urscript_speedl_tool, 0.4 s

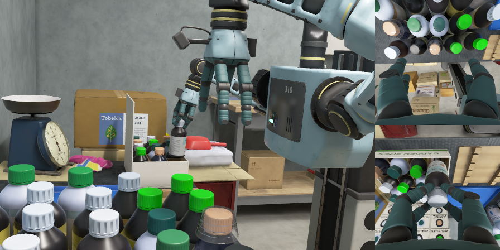R -15 251 1419, -29 96 -7, 24 0 -97, 11, tips 19 -13 130, 19 13 130, -19 14 130, -19 -15 130. L 65 89 652, 0 100 0, -21 0 98, 112, tips 19 66 131, 19 -66 131, -19 -66 131, -19 66 131. Base. Camera 1226, 1 18 98, 100 -6 0

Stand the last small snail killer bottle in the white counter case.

speedl(in_tool([0.013, 0.002, 0.077, 0.01, 0.06, 0.00]), a=5) # right
rq_move(255) # right
set_thumb([0.000, 0.000, 0.000]) # right
set_index([0.000, 0.000, 0.000]) # right
set_middle([0.000, 0.000, 0.000]) # right
set_ring([0.000, 0.000, 0.000]) # right
speedl(in_tool([0.000, 0.000, 0.000, 0.00, 0.00, 0.00]), a=5) # left
rq_move(0) # left
set_thumb([0.000, 0.000, 0.000]) # left
set_index([0.000, 0.000, 0.000]) # left
set_middle([0.000, 0.000, 0.000]) # left
set_ring([0.000, 0.000, 0.000]) # left
set_base([0.000, 0.000, 0.000])
